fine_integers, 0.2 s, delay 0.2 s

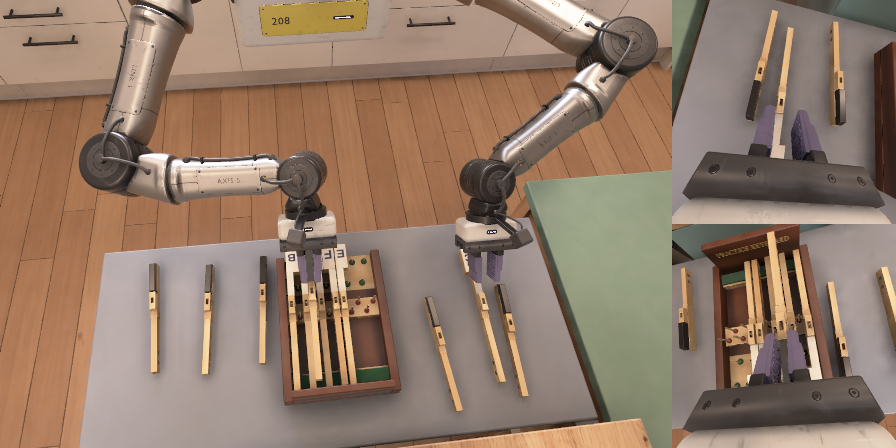R 561 -56 109, 73 -1 -68, -2 -100 0, 12. L 582 264 71, 73 -1 -68, -1 -100 0, 23. Camera 867 -72 871, -46 8 -88, 12 99 3
56124,-5607,10873,28766,-296,12442,1196,58176,26431,7139,28705,-147,12562,2327

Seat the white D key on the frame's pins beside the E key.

56657,2124,10729,28767,-270,12479,8,58313,26721,6266,28710,-127,12591,2328
